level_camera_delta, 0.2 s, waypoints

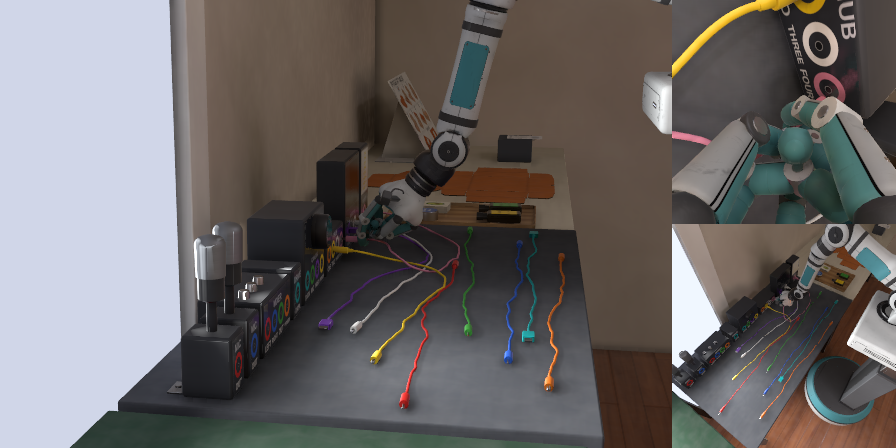R 61 482 2029, -63 77 13, -3 -20 98, 19, tips 0 19 118, 8 0 145, 0 11 148, 17 -14 97, 23 8 75. Base. Camera 519, 0 21 98, 100 0 0

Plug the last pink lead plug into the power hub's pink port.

R500500500500500500506t500509482i492515491m500476488r495497497l496498518 B500500500
